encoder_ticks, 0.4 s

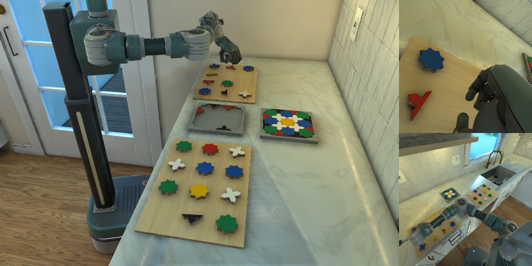R joints 90 6 -90 80 54 -102 105, 601 78 55, -1 0 -100, 83 -56 0, 10, tips 18 29 106, 18 65 108, 6 43 74, -10 40 66, -21 40 59. Torso joints 667. Base. Camera 246 -1253 610, 12 81 -57, 99 -16 -1
3069,2111,1027,2963,2665,891,3244,10,18,29,106,18,65,108,6,43,74,-10,40,66,-21,40,59,667,0,0,2048

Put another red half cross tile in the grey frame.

3067,1971,1002,2758,2663,935,3228,10,18,29,106,17,65,107,6,44,74,-10,40,66,-21,40,59,665,0,0,2048
